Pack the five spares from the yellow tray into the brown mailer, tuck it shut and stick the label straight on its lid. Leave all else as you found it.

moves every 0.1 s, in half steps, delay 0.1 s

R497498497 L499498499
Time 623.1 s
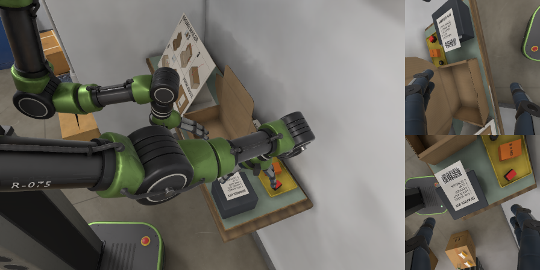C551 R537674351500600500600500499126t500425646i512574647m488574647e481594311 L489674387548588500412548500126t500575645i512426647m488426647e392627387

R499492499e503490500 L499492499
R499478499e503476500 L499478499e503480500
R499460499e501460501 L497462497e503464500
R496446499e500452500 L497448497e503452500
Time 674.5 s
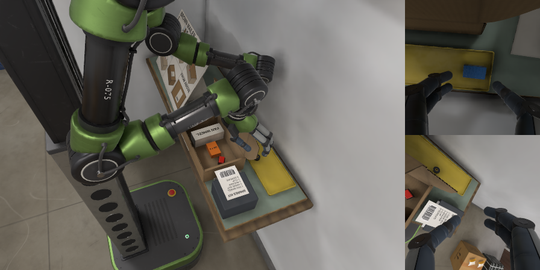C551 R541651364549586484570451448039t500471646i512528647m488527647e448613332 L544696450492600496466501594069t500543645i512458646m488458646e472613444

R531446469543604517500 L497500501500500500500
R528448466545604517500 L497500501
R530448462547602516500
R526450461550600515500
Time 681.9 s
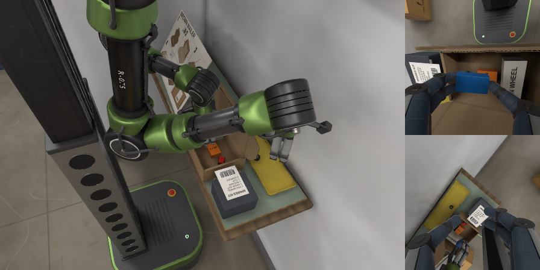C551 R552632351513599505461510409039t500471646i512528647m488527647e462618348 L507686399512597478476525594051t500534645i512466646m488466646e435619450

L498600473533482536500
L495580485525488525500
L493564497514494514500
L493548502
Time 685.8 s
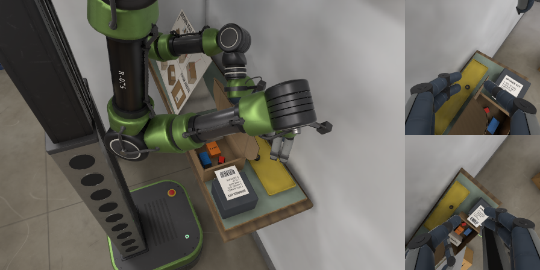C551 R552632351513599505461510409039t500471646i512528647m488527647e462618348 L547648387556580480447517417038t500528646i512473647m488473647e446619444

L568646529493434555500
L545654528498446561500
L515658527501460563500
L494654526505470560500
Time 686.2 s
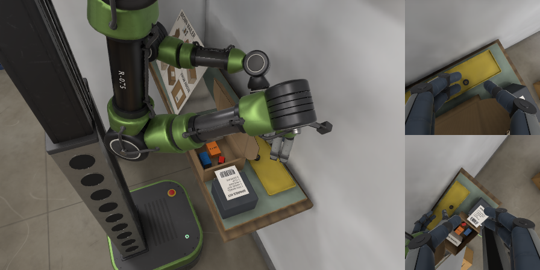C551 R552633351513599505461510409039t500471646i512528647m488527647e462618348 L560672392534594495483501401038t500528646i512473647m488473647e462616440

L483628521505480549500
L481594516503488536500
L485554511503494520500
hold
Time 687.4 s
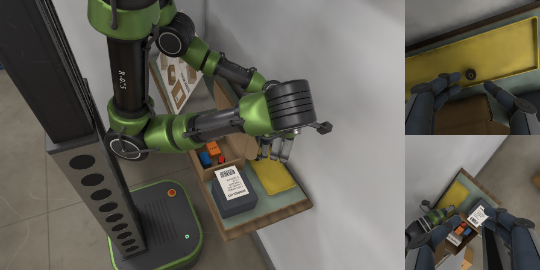C551 R552633351513599505461510409039t500471646i512528647m488527647e462618348 L557700397500600500498500400038t500528646i512473647m488473647e481609436

L495544507
L496542505
L497536501
L497528501
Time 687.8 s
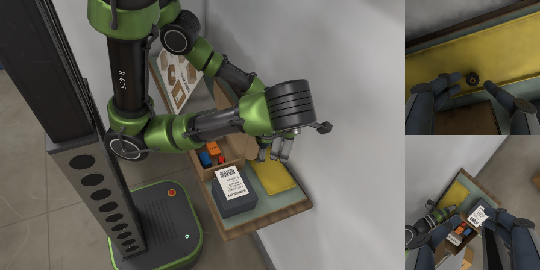C551 R552633351513599505461510409039t500471646i512528647m488527647e462618348 L556708398500600500498500400038t500528646i512473647m488473647e485606435

hold
L497506501
hold
Lt500496500i500505500m500504500
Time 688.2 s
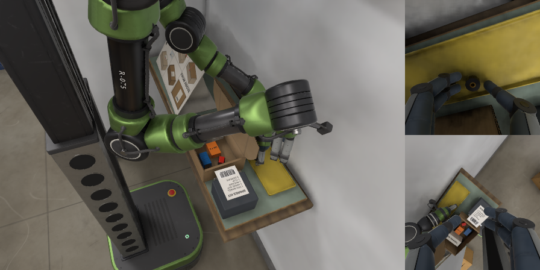C551 R552633351513599505461510409039t500471646i512528647m488527647e462618348 L556711398500600501498501400038t500528646i512473647m488473647e489604434

Lt500488500i500512500m500512500
Lt500488500i500512500m500512500
Lt500498499i500502499m500502499
Lt500493497i500506498m500506498
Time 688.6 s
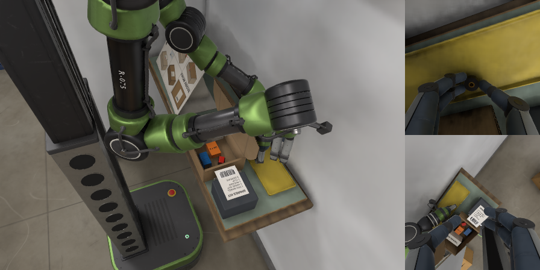C551 R552633351513599505461510409039t500471646i512528647m488527647e462618348 L556711398500600501498501400018t500518646i512483647m488483647e489603434

Lt500488495i500510496m500510496
L497496501t500484494i500513496m500513496
L498486499
L497472501499500502500t500488496m500510497
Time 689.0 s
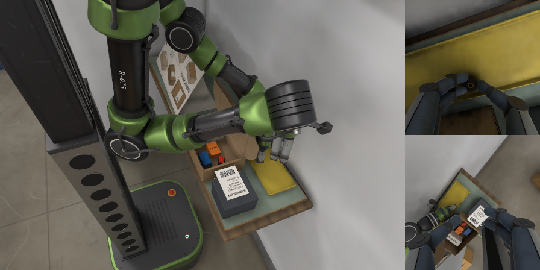C551 R552633351513599505461510409039t500471646i512528647m488527647e462618348 L556711398500600500498501400014t500515644i512485646m488485646e489604434

L497454501
L497442503
L497440501
L497450501
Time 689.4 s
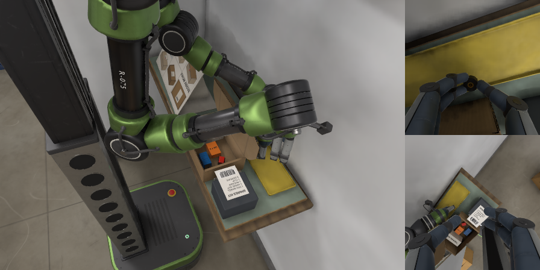C551 R552633351513599505461510409039t500471646i512528647m488527647e462618348 L556703398500600500498500400013t500515644i512485646m488485646e484607435

L497468501
hold
hold
hold
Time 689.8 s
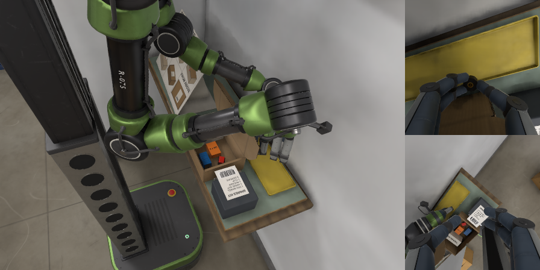C551 R552632351513599505461510409039t500471646i512528647m488527647e462618348 L556698398500600500498500400013t500515644i512486646m488485646e480609436

hold
L499474502500504494500
L500446504499510487500
L500400506499520476500
L498366510500528468500
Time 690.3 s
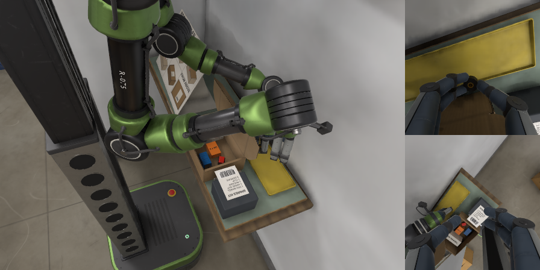C551 R552633351513599505461510409039t500471646i512528647m488527647e462618348 L557695398502600500496500400013t500515644i512485646m488485646e477611437

L490338509502536462500
L478330507503544458500
L459330501508554456500
L439336496514564454500
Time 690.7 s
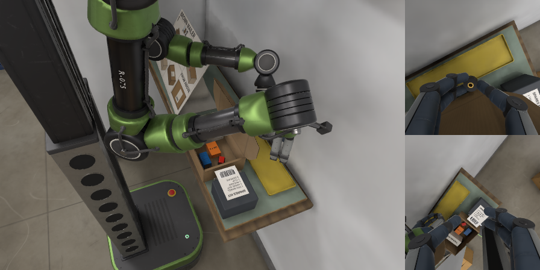C551 R552633351513599505461510409039t500471646i512528647m488527647e462618348 L556671399523597498478503403013t500515644i512485646m488485646e464616440

L416348489521574452500
L394364480528582451500
L375396473536590452500
L365430467542596454500
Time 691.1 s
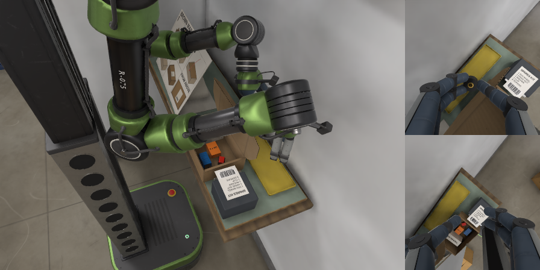C551 R552633351513599505461510409039t500471646i512528647m488527647e462618348 L545645398547588493445523420013t500515644i512485646m488485646e451618443

L364484464548600461500
L371534467554600467500m500511495
L397586477560600478500
L426624491563598488500
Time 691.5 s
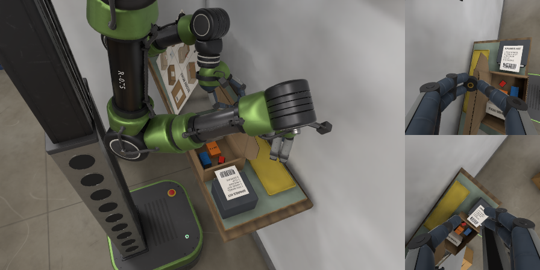C551 R552632351513599505461510409039t500471646i512528647m488527647e462618348 L524639392561577484423555468013t500515644i512485646m488485646e436619449

L466650506565594499500
L495664518565590508500
L518668524568586518500
L531666529570582525500
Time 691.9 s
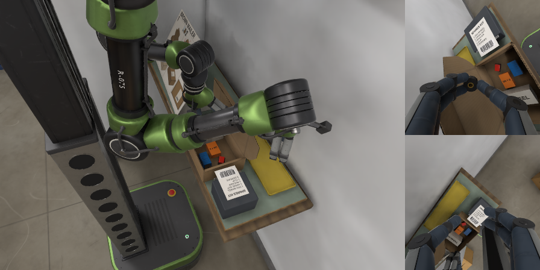C551 R552632351513599505461510409039t500471646i512528647m488527647e462618348 L516661392555581480426558533013t500515644i512485646m488485646e433619452

L540660530572576530500
L543652532569572533500
L542634529559560529500
L539616528546546524500
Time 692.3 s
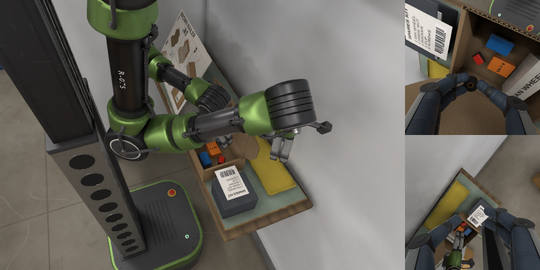C551 R552632351513599505461510409039t500471646i512528647m488527647e462618348 L522690397535594496446524581013t500515644i512485646m488485646e447619440

L534588522528528515500
L528564517
L519542512
L512526507t500491496i500508497m500508497
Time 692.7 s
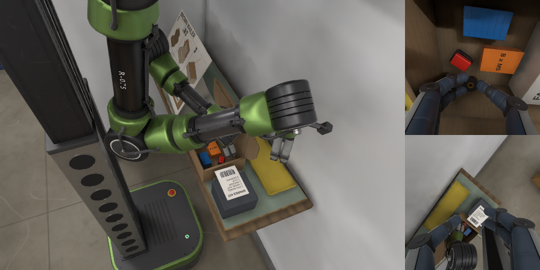C551 R552633351513599505461510409039t500471646i512528647m488527647e462618348 L528707401524597509463500593013t500515644i512485646m488485646e461615429

Lt500496499i500503499m500503499
Lt500501500i500499500m500499500
Lt500502500i500498500m500498500
Lt500503500i500497500m500497500
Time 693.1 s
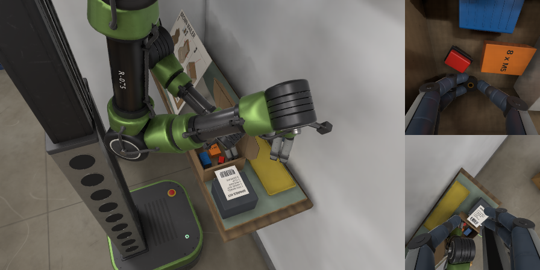C551 R552633351513599505461510409039t500471646i512528647m488527647e462618348 L530710402524597510463500593015t500516645i512484646m488484646e464614427

Lt500503500i500496500m500496500
Lt500509500i500491500m500492500
hold
Li500495500
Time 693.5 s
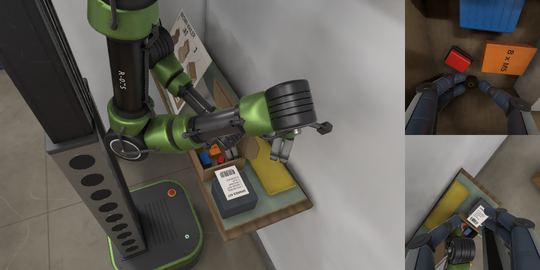C551 R552633351513599505461510409039t500471646i512528647m488527647e462618348 L530710402524597510463500593025t500521645i512479646m488479646e464614427

Lt500502501m500498501
Lt500501501
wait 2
L490488498
L482474497t500502500i500498500m500498500
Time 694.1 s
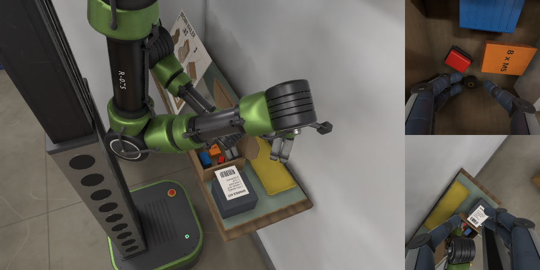C551 R552633351513599505461510409039t500471646i512528647m488527647e462618348 L530710402524597510463500593036t500527646i512475646m488474647e464614427

L466450500495492496500
L450432508488482493500
L428418532475460486500
L413408554462442481500
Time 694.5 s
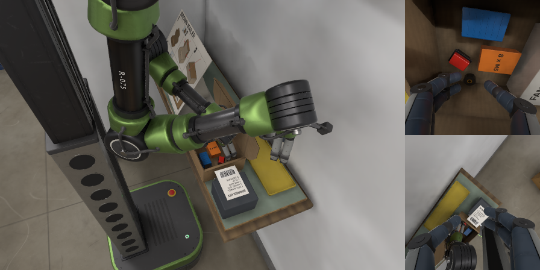C551 R552633351513599505461510409039t500471646i512528647m488527647e462618348 L526704401525596508460503592039t500529646i512473646m488473647e457616432

L399402572453424477500
L393396581447416477500
L390394584447412477500
L393394581450412480500
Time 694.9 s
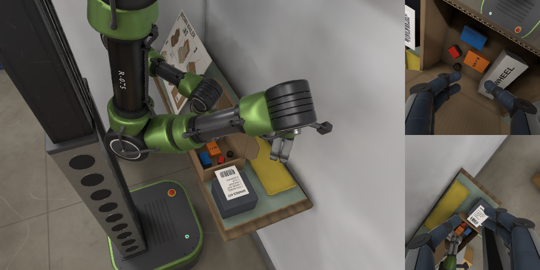C551 R552633351513599505461510409039t500471646i512528647m488527647e462618348 L511688411536593497431529567040t500529646i512473646m488472647e433619451

L410410566459424484500
L432430549468442488500
L459458529481464493500
L480478514
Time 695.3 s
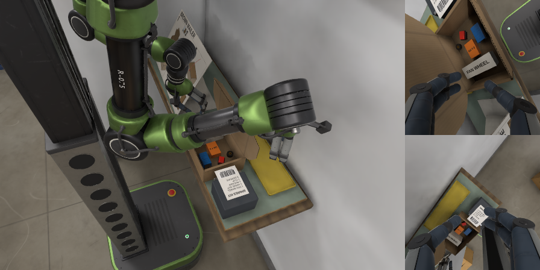C551 R551632351513599505461510409039t500471646i512528647m488527647e462618348 L496672423548588492415548522040t500529646i512473646m488472647e408613464

hold
hold
hold
hold
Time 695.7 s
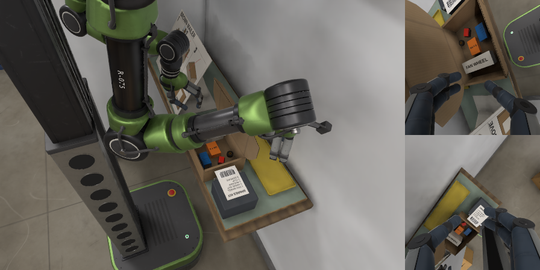C551 R552632351513599505461510409039t500471646i512528647m488527647e462618348 L493670425549587493414550513040t500529646i512473646m488472647e403611465

hold
hold
L498502499
hold
L500502500
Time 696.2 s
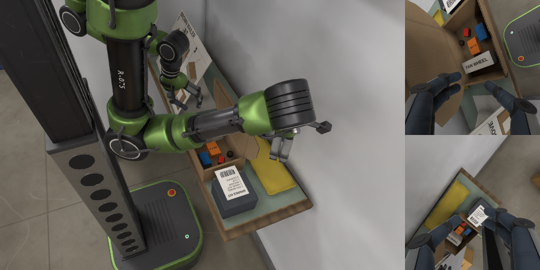C551 R552632351513599505461510409039t500471646i512528647m488527647e462618348 L493670425549587493414550513040t500529646i512473646m488472647e403611465

hold
hold
hold
hold
B494499500
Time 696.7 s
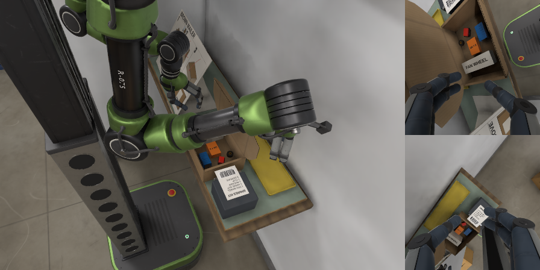C551 R552632351513599505461510409039t500471646i512528647m488527647e462618348 L493670425549587493414550513040t500529646i512473646m488472647e404611465

B483498500
B469496500
B457494500
B447492500
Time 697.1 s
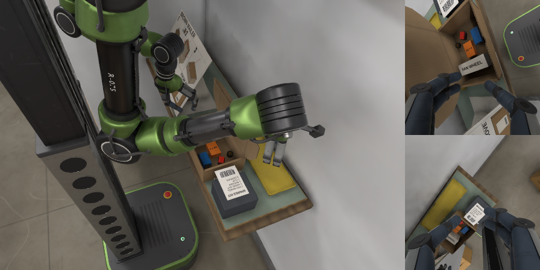C551 R545633347512599505461509409039t500471646i512528647m488527647e456618345 L487671421549587492414550513040t500529646i512473646m488472647e398611462

B441491500
B438490499
B438491499
B441492500
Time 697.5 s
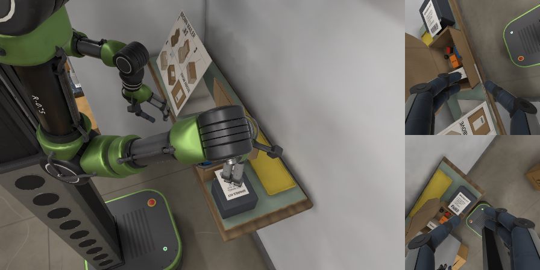C551 R521632333513599505461510409039t500471646i512528647m488527647e435618333 L462670407550586493415550514040t500529646i512473646m488472647e376611450

B448492500
B457493500
B468495500
B481498500
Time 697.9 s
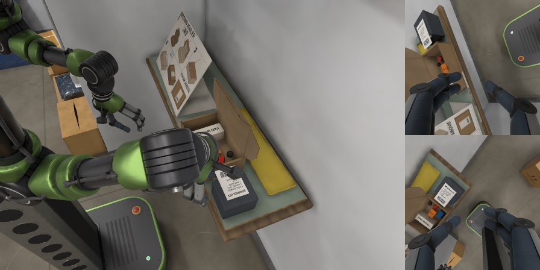C551 R502632323513599505461510409039t500471646i512528647m488527647e415618321 L444670397550586493415550514040t500529646i512473646m488472647e357611438

hold
hold
hold
hold
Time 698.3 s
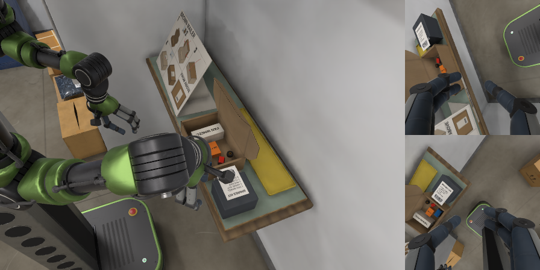C551 R500633322513599505461510409039t500471646i512528647m488527647e411618319 L442670396549587493414550513040t500529646i512473646m488472647e353611435

hold
hold
hold
hold
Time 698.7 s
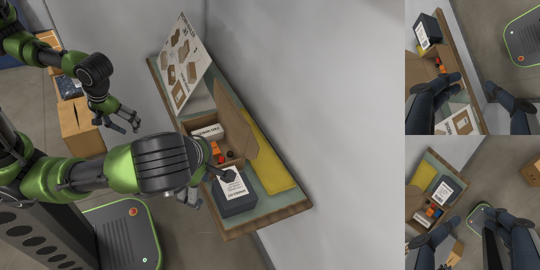C551 R500632322513599505461510409039t500471646i512528647m488527647e411618319 L442670396550587493414550513040t500529646i512473646m488472647e353611436

hold
hold
R513508511500486494500 L518496514496492499500
R523518524499470487500 L539492526492482499500
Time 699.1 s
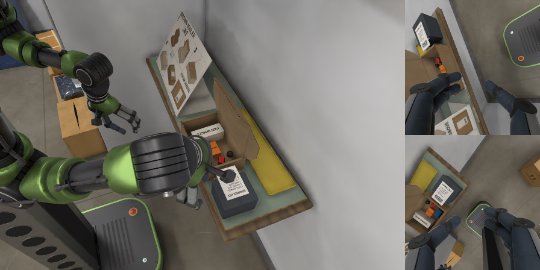C551 R501633322513599505461510409039t500471646i512528647m488527647e411618319 L442670396549587493414550513040t500529646i512473646m488472647e352611436

R544532543497444475500 L574486548485466499500
R562546561496424466500 L601480565477456498500
R579554573497408458500 L623476582474448496500
R585560580496402454500 L632474592470448495500
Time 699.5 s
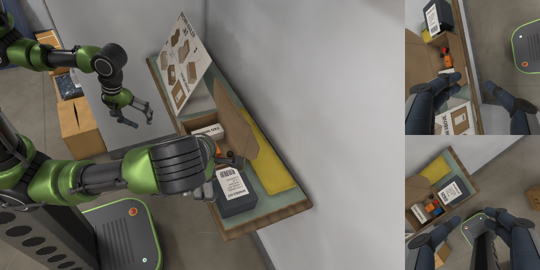C551 R508638329525596509494511401039t500471646i512528647m488527647e414618317 L455668404551586494414551492040t500529646i512473646m488472647e355613426

R588562583497400452500 L634474597468450494500
R588562583497398452500 L632474598465452495500
R587560585499398452500 L629474599465454495500
R586560583500398451500 L628474601465458495500
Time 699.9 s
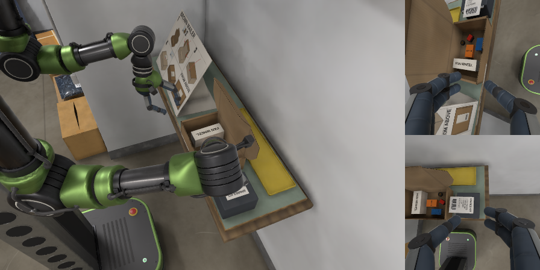C551 R524649343540588526552503414039t500471646i512528647m488527647e425619315 L477664419555583493423548458040t500529646i512473646m488472647e373618416

R586560583500398451500 L628472601465462495500
R586558583501398453500 L629472599464466494500
R584554582500398455500 L628472595465468497500
R581550579501402460500 L625476587464474499500
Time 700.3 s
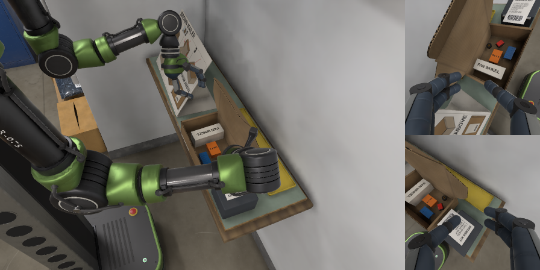C551 R539659358540577551589482457039t500471646i512528647m488527647e443618316 L499660436559580488436538434040t500529646i512473646m488472647e395619421

R565538564500418468500 L606480571470480499500
R547526546500438478500 L579486552478486500500
R522512526499462487500 L545490528487492499500
R506504511
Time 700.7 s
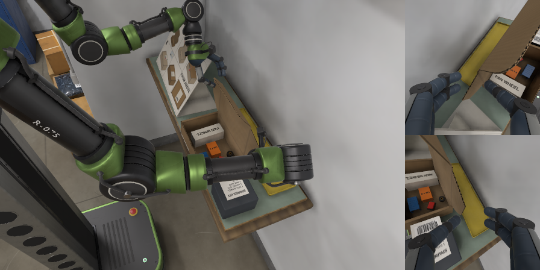C551 R550666369525571566594466500039t500471646i512528647m488527647e465612320 L517657448560578482444526421040t500529646i512473646m488472647e414614432

hold
hold
R498498499
hold
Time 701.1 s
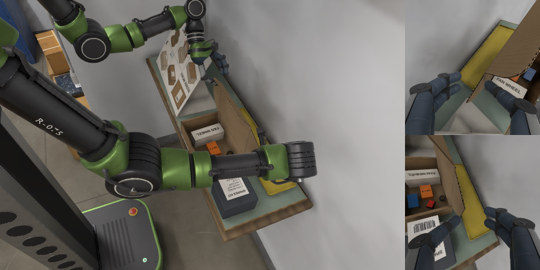C551 R550666369524570567593464505039t500471646i512528647m488527647e468610321 L518656448561577481445525421040t500529646i512473646m488472647e417613433

hold
hold
L498500499
hold
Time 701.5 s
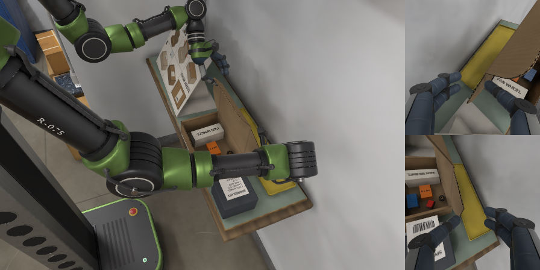C551 R551666370524570567593464505039t500471646i512528647m488527647e468610321 L519656448561577481445525421040t500529646i512473646m488472647e417613433

hold
L499498497
hold
hold
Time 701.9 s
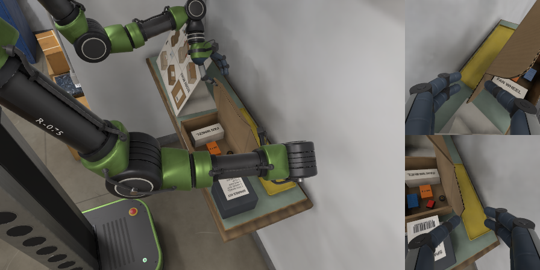C551 R550666369524570567593464504039t500471646i512528647m488527647e468610321 L519656448561577482445525421040t500529646i512473646m488472647e417613433

hold
R493502512499500504500 L497508501
R486506525498500506500 L496520500
R480512540496500509500 L496532500
